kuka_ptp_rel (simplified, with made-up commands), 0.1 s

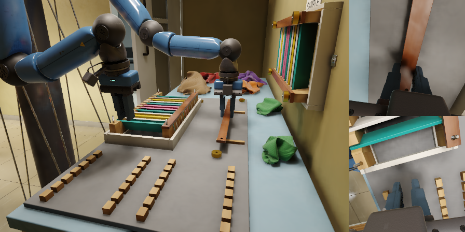R joints -1 -11 124 9 -112 -81, 359 -182 126, 2 14 -99, 100 -9 0, 18. L joints -13 35 50 0 -85 -77, 618 91 57, 0 0 -100, -100 0 0, 23. Torso joints 755. Base. Camera 667 -728 328, -28 90 -32, 96 28 -3

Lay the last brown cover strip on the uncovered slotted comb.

L: PTP_REL {A1 -0.22, A2 -2.11, A3 6.73, A4 0.00, A5 -4.62, A6 0.23}
L: GRIP(0.0)
